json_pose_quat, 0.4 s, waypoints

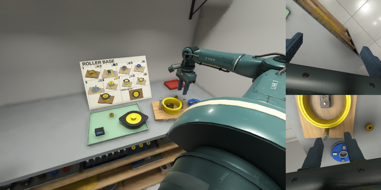R 292 -629 140, -1 0 -100, 85 -52 -1, 40. L 442 98 324, 0 0 -100, 0 100 0, 110. Base. Head -48 35. Camera 88 -65 495, 55 -61 -57, -74 -67 0
{"right": {"position": [0.292, -0.629, 0.140], "rotation": [0.001, -0.872, -0.490, 0.004], "gripper": 0.040}, "left": {"position": [0.442, 0.098, 0.324], "rotation": [0.000, 0.000, -1.000, 0.000], "gripper": 0.110}, "base": [0.000, 0.000, 0.000], "head": [-0.835, 0.609]}

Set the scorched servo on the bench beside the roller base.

{"right": {"position": [0.323, -0.570, 0.125], "rotation": [0.005, -0.918, -0.397, 0.003]}}
